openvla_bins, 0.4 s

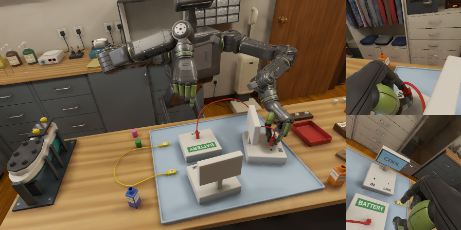R 64 -54 720, 10 81 57, -4 58 -81, 17, tips 15 24 124, 15 69 126, 7 43 74, -10 40 66, -22 39 60. L 354 89 735, -21 97 14, -64 -25 72, 1, tips 16 -34 124, 16 -56 126, 6 -45 63, -10 -43 56, -22 -42 51. Base. Camera 612, -9 -82 -57

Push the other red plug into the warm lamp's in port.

128 128 128 128 128 128 44 128 128 128 128 128 128 128 128 128 128 128 128 128 128 128 128 131 129 128 127 128 0 128 128 128 128 128 128 128 128 128 128 128 128 128 128 128 128 128 128
